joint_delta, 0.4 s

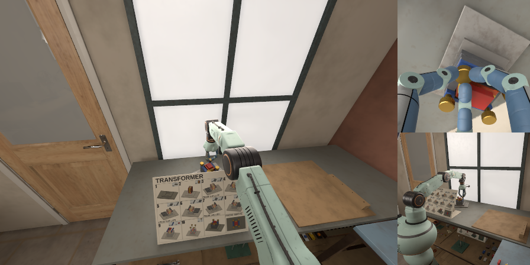R joints -3 64 37 0 75 165, 698 37 113, 0 0 -100, -95 -32 0, 15, tips 0 -16 146, 12 9 145, -13 10 146. Torso joints 321. Base. Camera 55 198 734, 84 -11 -53, -13 -99 0

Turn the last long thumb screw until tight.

R500501486500514230510t500494500i505502501m495502501 B500500500
